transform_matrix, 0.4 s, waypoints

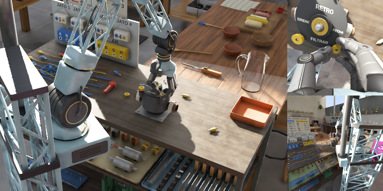R 562 145 973, 1 -1 -100, 70 -71 1, 21, tips 0 -19 175, 30 10 175, 0 26 179, -30 11 175. Base. Camera -321 -1158 2010, 43 71 -56, 87 -50 4
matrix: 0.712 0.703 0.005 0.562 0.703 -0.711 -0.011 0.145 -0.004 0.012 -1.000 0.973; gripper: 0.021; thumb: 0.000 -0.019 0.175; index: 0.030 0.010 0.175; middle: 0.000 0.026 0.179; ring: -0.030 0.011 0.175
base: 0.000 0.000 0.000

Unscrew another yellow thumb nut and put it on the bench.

matrix: -0.007 1.000 0.001 0.561 1.000 0.007 -0.008 0.142 -0.008 0.001 -1.000 0.973; gripper: 0.007; thumb: 0.000 -0.014 0.173; index: 0.030 0.013 0.176; middle: 0.000 0.014 0.176; ring: -0.030 0.014 0.176
